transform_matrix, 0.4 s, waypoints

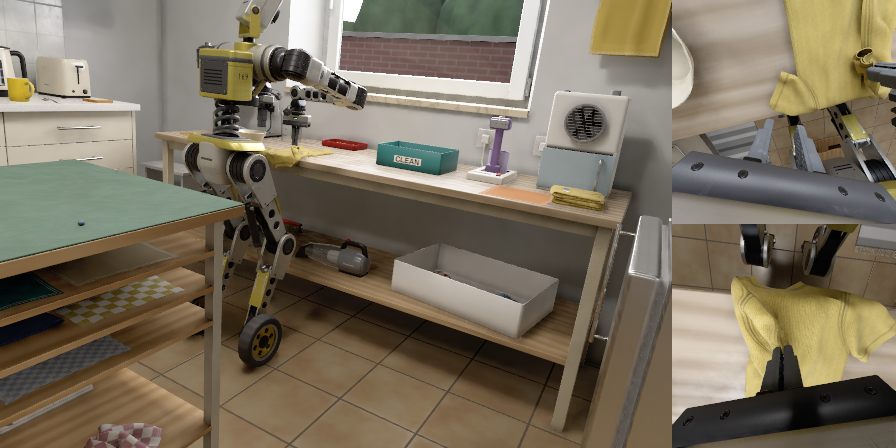R 338 1 838, 0 3 -100, -36 93 3, 3. L 303 167 897, -13 -8 -99, -38 -91 12, 29. Base. Camera -1353 -1382 1121, 80 54 -28, 58 -81 8
right matrix: -0.932 -0.364 0.000 0.338 -0.364 0.931 0.031 0.001 -0.012 0.029 -1.000 0.838; gripper: 0.003
left matrix: 0.914 -0.384 -0.131 0.303 -0.396 -0.915 -0.078 0.167 -0.090 0.123 -0.988 0.897; gripper: 0.029
base: 0.000 0.000 0.000

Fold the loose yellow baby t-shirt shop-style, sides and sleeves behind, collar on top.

right matrix: -0.922 -0.387 -0.002 0.329 -0.387 0.922 0.005 0.012 0.000 0.006 -1.000 0.816; gripper: 0.006
left matrix: 0.989 -0.109 -0.101 0.312 -0.116 -0.991 -0.064 0.180 -0.093 0.075 -0.993 0.897
